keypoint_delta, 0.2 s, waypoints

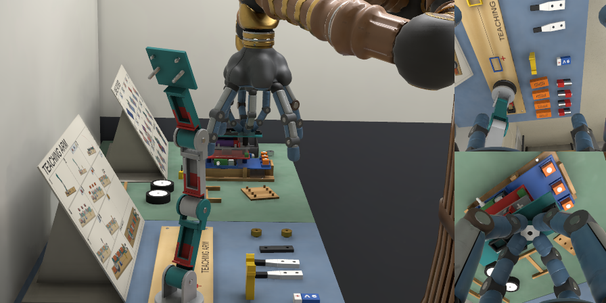R 65 504 2105, -1 100 0, 23 0 -97, 18, tips 0 -18 178, 18 0 178, -1 19 178, -19 -1 179. L 62 365 1417, 0 100 0, 79 0 61, 195, tips 0 110 179, 110 0 179, 0 -110 179, -110 0 179. Base. Camera 652, 1 27 96, 100 -2 0

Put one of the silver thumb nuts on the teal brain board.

R500501500498500504501500496t500499500i501500500m500501500r499500500 L500500500 B500500500
